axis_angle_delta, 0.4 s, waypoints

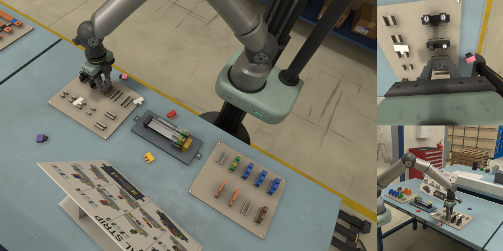R 394 -451 50, 0 0 -100, -100 0 0, 37. Base. Camera 816 75 840, -48 -17 -86, -51 85 12

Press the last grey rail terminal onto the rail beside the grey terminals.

position: 0.2 1.9 3.2; rotation: 0.40 -0.32 0.86 0.1; gripper: 2.7
